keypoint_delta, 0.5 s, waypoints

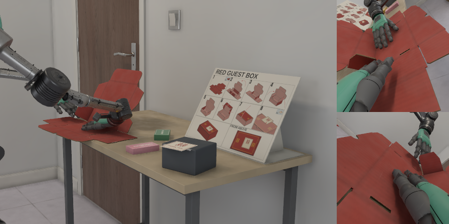R -273 442 1701, -18 96 22, -64 -28 72, 34, tips 55 104 74, 27 147 92, 4 158 96, -18 148 93, -40 122 86. L -474 402 1928, 12 99 -8, -79 15 59, 29, tips 56 -104 75, 26 -143 97, 4 -152 103, -18 -145 97, -40 -120 88. Base. Camera 1146, 0 18 98, 100 -1 0

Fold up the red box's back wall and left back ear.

R496508505497498497516511475i500491510m500489513r499492510l500501497 L532501429496501498514498510t500500500i500500500m500499499r500499500l499498497 B500500500
